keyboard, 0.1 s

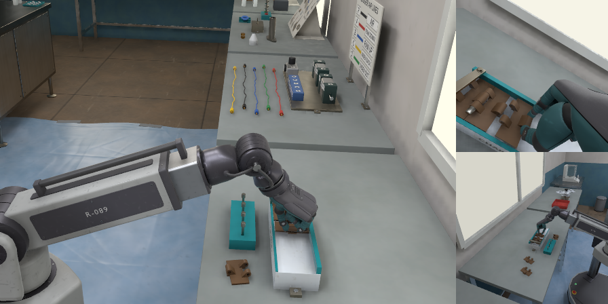R 171 635 921, -4 98 20, 100 6 -6, 0, tips 16 33 122, 16 61 122, 7 33 70, -8 29 64, -17 31 57. Base. Camera 1583, 2 44 90, 100 -4 0

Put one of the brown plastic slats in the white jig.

> f2
